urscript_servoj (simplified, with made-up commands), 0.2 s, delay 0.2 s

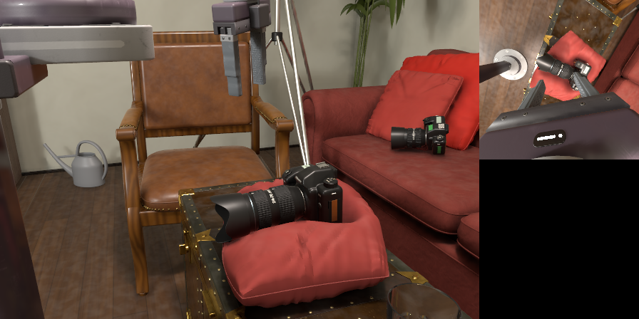R joints -50 39 1 130 -31 2 134, 376 255 380, 10 10 -99, 79 60 14, 69. Camera 154 -438 480, 27 91 -33, 96 -29 -1
servoj([-0.8681, 0.6881, 0.0155, 2.2715, -0.5405, 0.0416, 2.3360])
rq_move(95)

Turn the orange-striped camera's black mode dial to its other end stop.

servoj([-0.6721, 0.8969, -0.0708, 2.2004, -0.3789, -0.2109, 2.5425])
rq_move(179)
